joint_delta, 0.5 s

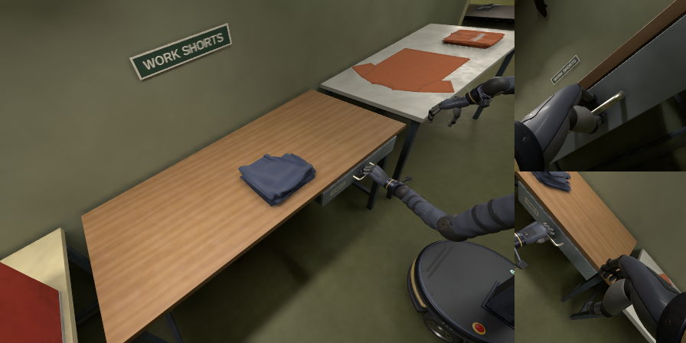R joints 59 62 -62 128 49 -68 47, 492 -197 264, 9 3 -100, 94 32 9, 60, tips 15 9 125, 21 85 126, 4 85 125, -12 85 122, -28 87 109. L joints 23 10 -51 57 -96 -44 128, 655 93 31, 84 0 -55, -55 0 -84, 0, tips 15 -45 122, 20 -51 123, 5 -48 122, -12 -51 120, -27 -54 109. Torso joints 655. Base. Camera 195 998 1013, 63 -35 -69, -61 -78 -16

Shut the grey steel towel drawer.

R500499500498501501499500t500500500i500500500m500500500r500500500l501500500 L499501502504502502495500t505474486i500511495m500502499r500500500l500501500 B500500500
